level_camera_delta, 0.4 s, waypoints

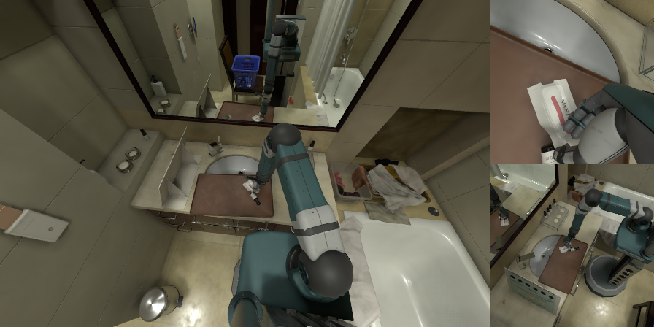R 59 939 453, -26 88 -39, 27 46 85, 21, tips 14 28 125, 21 64 125, 4 64 125. Base. Head 8 55. Camera 1755, 0 82 57, 100 0 0

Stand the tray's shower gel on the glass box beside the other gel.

R501476501500500500502t500500500i500503501m500502500 B500500500 E500500
